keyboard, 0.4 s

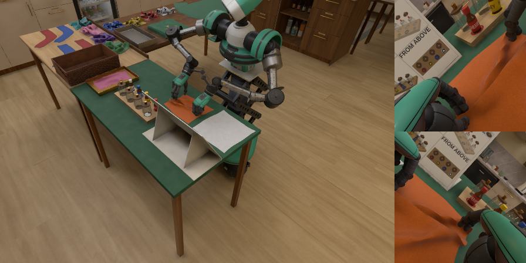R -92 940 1312, -11 98 -14, -62 -18 -76, 79, tips 15 0 124, 24 94 126, 6 94 125, -10 40 66, -21 39 59. L 25 958 1164, -1 100 0, 84 1 55, 7, tips 15 -35 124, 24 -56 125, 6 -58 125, -10 -40 65, -21 -40 58. Base. Camera 1792, 1 69 72, 100 -2 0

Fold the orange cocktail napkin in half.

R> d2 f5 w2 k1 j1 L> z2
